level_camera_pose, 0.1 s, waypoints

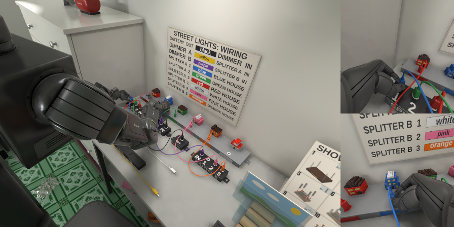R -20 659 910, -23 67 71, 94 -4 34, 0, tips 15 30 103, 14 48 106, 6 37 53, -9 36 47, -18 35 43. L -213 658 956, 75 66 4, 3 3 -100, 0, tips 17 -31 104, 14 -49 106, 5 -38 53, -8 -36 47, -18 -35 43. Base. Camera 701, 3 62 79, 100 -5 0
R495665477477567571594496534000t500500500i500500500m500500500r500500500l500500500 L447664489575566504503503400000t500500500i500500500m500500500r500500500l500500500 B500500500

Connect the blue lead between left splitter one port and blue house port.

R495667478477568570594497534000t502531483i506467479m500499501r500500499l501499500 L447667489575566503503502400000t501469482i506533479m500500501l501501500
